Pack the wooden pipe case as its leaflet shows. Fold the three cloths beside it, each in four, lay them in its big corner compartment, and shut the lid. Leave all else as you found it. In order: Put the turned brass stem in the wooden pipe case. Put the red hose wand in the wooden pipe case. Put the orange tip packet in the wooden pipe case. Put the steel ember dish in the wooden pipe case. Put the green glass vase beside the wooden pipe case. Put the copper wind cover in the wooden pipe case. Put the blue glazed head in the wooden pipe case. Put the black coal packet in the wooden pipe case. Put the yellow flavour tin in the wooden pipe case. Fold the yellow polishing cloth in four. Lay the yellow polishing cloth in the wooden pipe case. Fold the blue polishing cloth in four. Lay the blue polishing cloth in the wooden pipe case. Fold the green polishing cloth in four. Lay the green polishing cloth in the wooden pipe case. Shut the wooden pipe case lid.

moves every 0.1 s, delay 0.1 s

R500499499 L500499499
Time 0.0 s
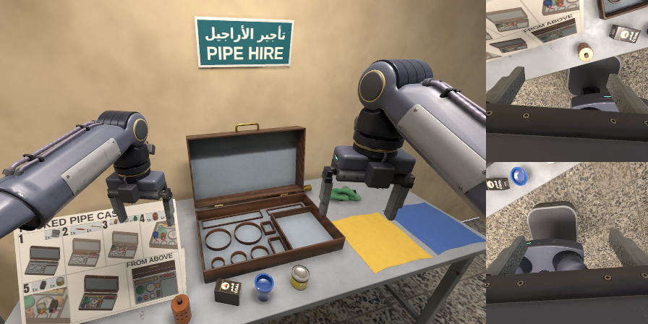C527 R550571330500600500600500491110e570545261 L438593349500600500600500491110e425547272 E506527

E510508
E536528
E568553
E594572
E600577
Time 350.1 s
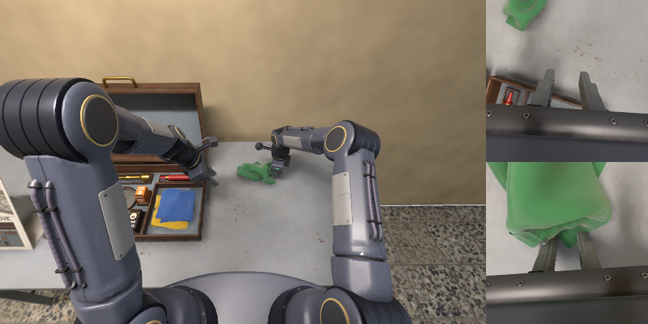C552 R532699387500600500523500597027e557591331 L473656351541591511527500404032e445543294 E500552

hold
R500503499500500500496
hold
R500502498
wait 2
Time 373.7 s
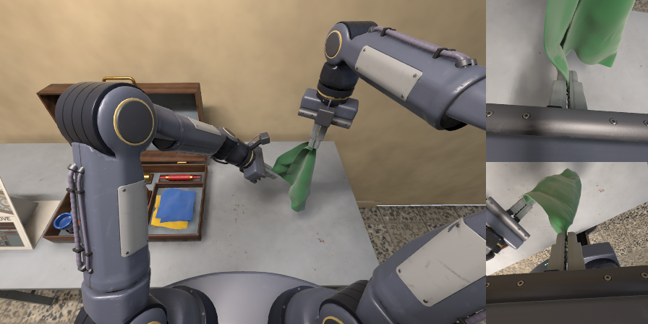C552 R541602340495599488593500463002e567535272 L522648350569572506509501400002e453549302 E500552

R500506495502484500500 L481494491499501508500
R500507495502484500500 L482494491500501508500
R500506494501484500500 L483494491500501508500
R500507494501484499500 L482494492500501508500
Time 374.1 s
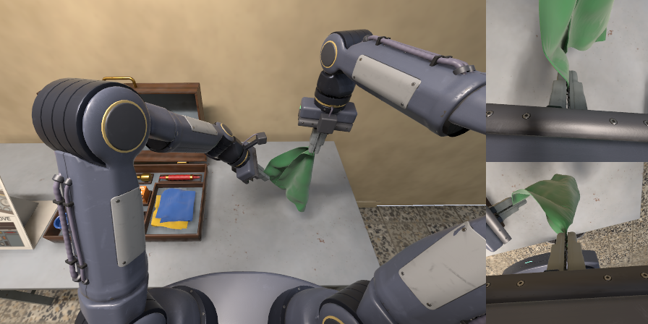C552 R541605338498599489599500486002e568535271 L515646346560580505507501400002e454544296 E500552

R500507495502485500500 L482493491499501508500
R500507495502484500500 L482493491499501508500
R500507495502484500500 L483492490500501509500e508492482
R500508494501484500500 L483492491500501509500
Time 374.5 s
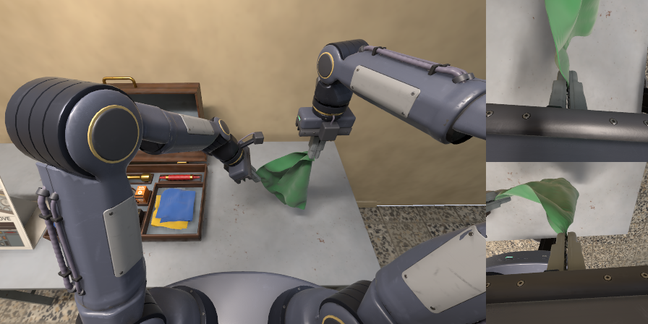C552 R541608337501600491600500508002e569534270 L507643343551586503506500400002e454540289 E500552

R500509494501484500500 L484492491500501509500
R500509494501484500500 L484492491499500509500
R500509495502484500500 L486491490499500509500
R500509495502484501500 L486491491500501509500
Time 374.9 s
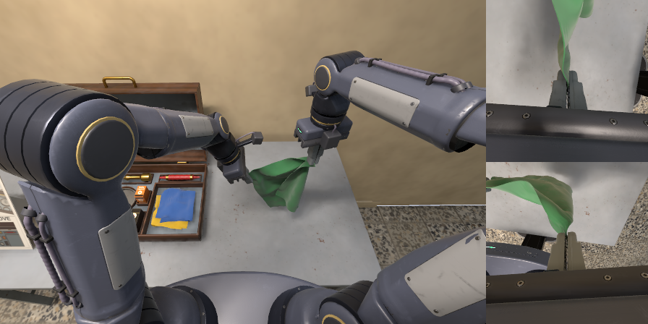C552 R541612334502600494594500534002e570534268 L500640339538592502505500400002e457536280 E500552

R500509495501484501500 L487491491500501509500
R500509494501484501500 L487491491500501509500
R500510495502484501500 L489491490500501509500
R500510494502484501500 L489491490500501509500
